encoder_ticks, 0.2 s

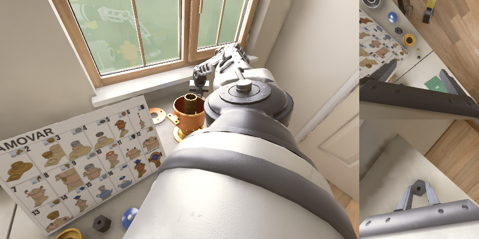R joints 74 82 -122 40 -60 44 24, 267 -784 43, 9 -28 -96, -95 -33 1, 32. L joints 106 34 -85 107 -73 100 -105, 390 103 320, 0 0 -100, 0 100 0, 110. Torso joints 399. Base. Head -66 43. Camera 74 -75 527, 30 -66 -69, -91 -41 0
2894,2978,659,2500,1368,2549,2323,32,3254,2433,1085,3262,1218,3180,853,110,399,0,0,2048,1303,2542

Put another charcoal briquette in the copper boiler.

2894,2978,658,2500,1368,2549,2323,0,3254,2433,1085,3262,1218,3180,853,110,399,0,0,2048,1303,2542
